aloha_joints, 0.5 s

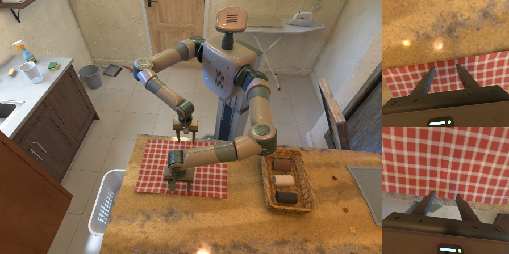R joints 97 -4 -97 96 -84 82 53, 479 156 32, 0 -1 -100, 71 -70 0, 70. L joints 105 45 -115 85 -78 77 -98, 675 358 29, 0 0 -100, 72 -70 0, 70. Torso joints 844. Camera 903 728 1013, -40 -50 -77, -77 63 -1
[1.831, 0.790, -2.004, 1.481, -1.366, 1.349, -1.716, 0.55, 1.694, -0.066, -1.696, 1.671, -1.460, 1.432, 0.926, 0.55, 0.844]

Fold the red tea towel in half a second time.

[1.804, 0.789, -2.013, 1.486, -1.381, 1.317, -1.707, 0.55, 1.666, -0.072, -1.720, 1.661, -1.490, 1.411, 0.924, 0.55, 0.844]
